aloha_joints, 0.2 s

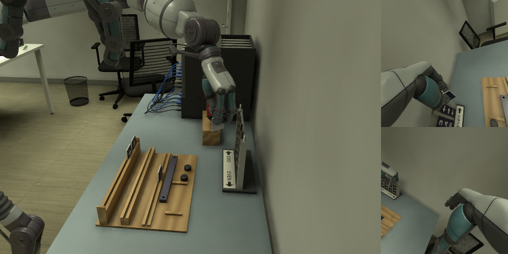R joints 16 124 23 119 102 -58 45, 605 -338 1340, 0 0 -100, 100 0 0, 119, tips 21 -14 152, 30 130 154, 6 130 155. L joints 122 38 -110 88 106 -38 -12, 821 79 1041, 4 -2 -100, -57 82 -4, 0, tips 21 -48 153, 30 -68 155, 6 -69 155. Torso joints 490. Base. Camera 808 -720 1433, -7 88 -47, 100 8 0
[2.132, 0.671, -1.928, 1.541, 1.847, -0.659, -0.217, 0.00, 0.021, -0.048, 0.153, 0.030, -0.068, 0.155, 0.006, -0.069, 0.155, 0.274, 2.165, 0.405, 2.078, 1.773, -1.004, 0.783, 1.00, 0.021, -0.014, 0.152, 0.030, 0.130, 0.154, 0.006, 0.130, 0.155, 0.490, 0.000, 0.000, 0.000]

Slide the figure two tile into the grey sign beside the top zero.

[2.187, 0.663, -2.001, 1.555, 1.718, -0.615, 0.049, 0.00, 0.023, -0.061, 0.149, 0.029, -0.060, 0.152, 0.006, -0.065, 0.153, 0.273, 2.166, 0.405, 2.077, 1.773, -1.004, 0.783, 1.00, 0.021, -0.014, 0.152, 0.030, 0.130, 0.154, 0.006, 0.130, 0.155, 0.490, 0.000, 0.000, 0.000]
